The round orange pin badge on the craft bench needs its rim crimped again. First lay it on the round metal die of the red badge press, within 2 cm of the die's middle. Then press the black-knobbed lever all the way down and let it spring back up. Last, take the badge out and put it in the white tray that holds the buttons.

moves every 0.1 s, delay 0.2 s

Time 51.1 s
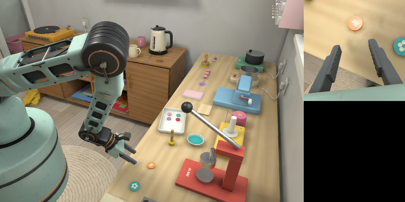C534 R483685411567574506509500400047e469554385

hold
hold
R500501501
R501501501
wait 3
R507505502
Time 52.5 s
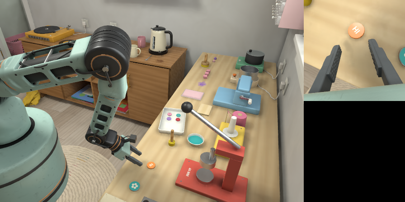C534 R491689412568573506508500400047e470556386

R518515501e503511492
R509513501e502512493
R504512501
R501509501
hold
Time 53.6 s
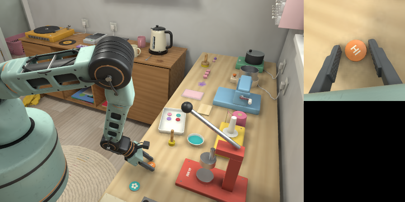C534 R502697411568573506509500400046e472563385

R499501502500500500490
R499501502500500500490
R499501502500500500490
hold
hold
hold
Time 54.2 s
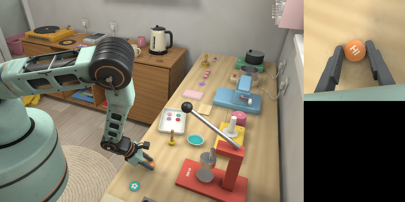C534 R502697411568573506509500400036e472563385

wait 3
R499492501
R501481500
R510469495500501499500
R521462489500502498500
R535464482500503496500e486466483
R546471476500504495500e488476479
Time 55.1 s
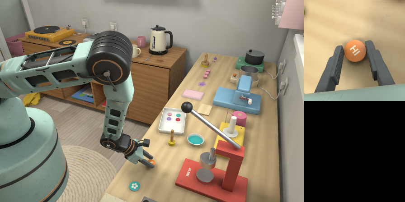C534 R502692411568573506508500400036e470558385

R554482471500504494500e493491477
R558491469500504494500e497503477
R556497470500504494500e500510479
R551499472500504494500e502515481
R541499478e502514486
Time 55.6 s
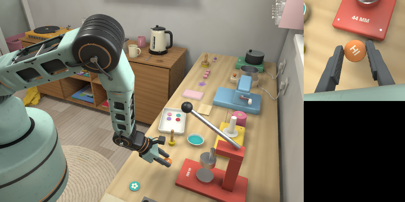C534 R521681401573569502503500400036e466548379

R529499484500502497500e501510488
R516500492e501508492
Re501507493
hold
hold
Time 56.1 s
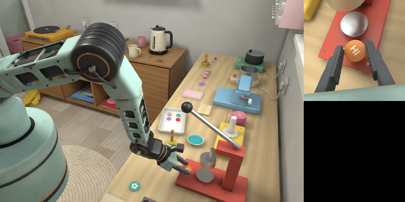C534 R537681392577564500499500400036e467552375

hold
R510503501
R521505501
R533507501
R538509501
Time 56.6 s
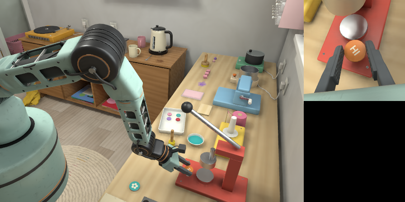C534 R539681391577564500499500400036e467552375

R533510502
R524510501
R513511501
R507510501499500499511
R503508501
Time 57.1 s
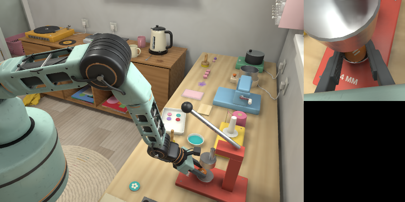C534 R552685391577564500499500400036e470558378

hold
R500502501500500500500
hold
hold
hold
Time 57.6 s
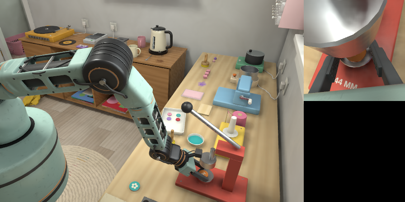C534 R553687391577564499499500400047e471561378

R492494502
R483487502e494486491
R470475503500500502500e489471491
R460466504500500503471e484460492
R455457507500500504500e479449497
R455452512500500504500e475444503
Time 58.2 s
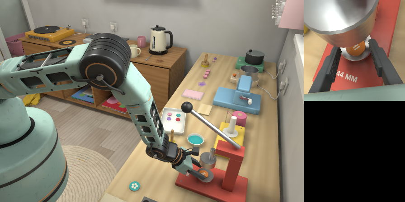C534 R549683391577564500499500400047e469557377

R459446516500500504500e472441509
R464444520500500504500e468441514
R469440520500500504500e463441516
R472438520500500504500e458442517
R477435517e454443517
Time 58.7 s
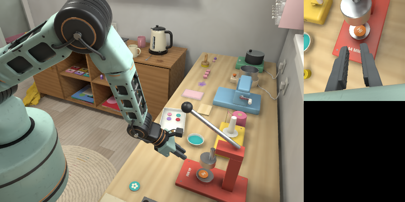C534 R532663395573568500499500400018e459533380

R482434514499500503500e450447516
R488432510
R494430506
R498429504
R504431502
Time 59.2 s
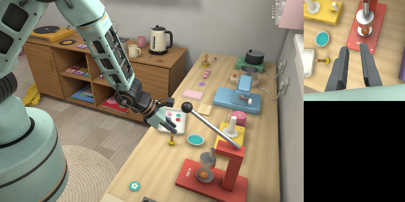C534 R523636401570571499499500400018e439509389

R516441503
R528454502
R532472503
R529487503
R518496503
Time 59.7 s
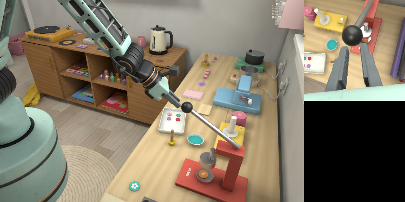C534 R526610401570572499499500400018e420496398

hold
hold
hold
hold
hold
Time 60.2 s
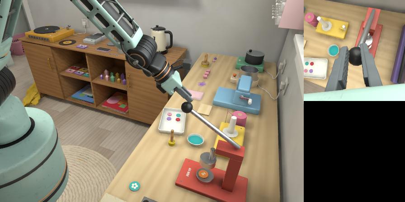C534 R534607402570572499499500400018e422497401

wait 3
R501509504
R501518505
R496532507
R489542508
R484553510
R484560510e540528475
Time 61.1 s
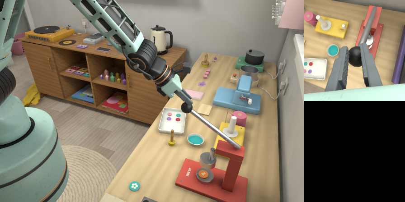C534 R534611402570572499499499400018e425499400

R488560508
R492555506
R496544504
R498535503
R500527502
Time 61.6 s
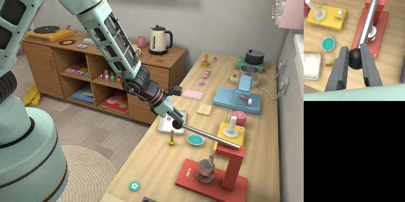C534 R529633405570572499499499400018e439509394

R500521502
R500515502
hold
hold
hold
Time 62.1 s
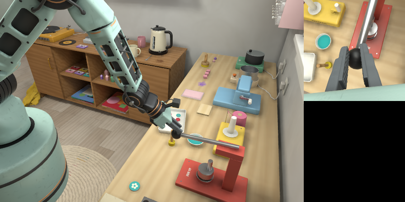C534 R529643405570571499499499400018e446515392

R498497502500500501497
R498484502
R499465502
R502447500500500501508
R505437498
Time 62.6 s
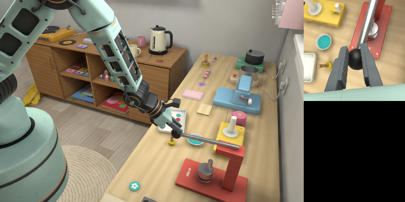C534 R529642405570571499499500400019e445514392

R507432496
R503432495
R496439494
R479468497
R466501500500500500530
